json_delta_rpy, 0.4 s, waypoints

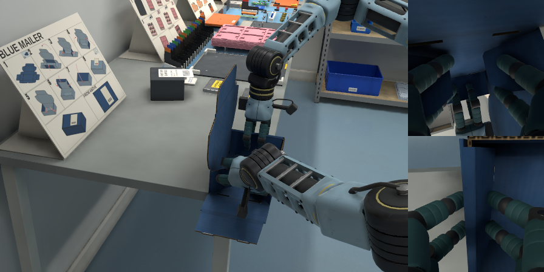R 487 -119 36, 0 0 -100, 3 100 0, 15, tips 19 -14 129, 19 17 130, -19 17 130, -19 -14 129. L 497 55 37, 26 -74 -62, 96 15 23, 43, tips 19 29 131, 19 -30 131, -19 -30 131, -19 29 131. Base. Camera 400 902 592, 19 -86 -47, -97 -24 4

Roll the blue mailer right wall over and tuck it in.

{"right": {"position": {"x": 0.2, "y": -5.2, "z": -0.3}, "rotation": {"roll": -0.1, "pitch": 0.0, "yaw": 0.0}, "grip": 0.00, "thumb": {"thumb_x": 0.0, "thumb_y": 9.5, "thumb_z": -4.0}, "index": {"index_x": 0.0, "index_y": -22.5, "index_z": -10.4}, "middle": {"middle_x": 0.0, "middle_y": -22.0, "middle_z": -10.0}, "ring": {"ring_x": 0.0, "ring_y": 20.0, "ring_z": -9.7}}, "left": {"position": {"x": 0.1, "y": 1.3, "z": -7.6}, "rotation": {"roll": 0.0, "pitch": 0.8, "yaw": -0.5}, "grip": 0.58, "thumb": {"thumb_x": -0.5, "thumb_y": 3.5, "thumb_z": 0.6}, "index": {"index_x": 0.0, "index_y": -18.5, "index_z": 0.1}, "middle": {"middle_x": 0.0, "middle_y": 6.5, "middle_z": -0.6}, "ring": {"ring_x": 0.0, "ring_y": 0.5, "ring_z": -0.8}}, "base": {"forward": -0.1, "left": 0.0, "turn_left": 0.0}}
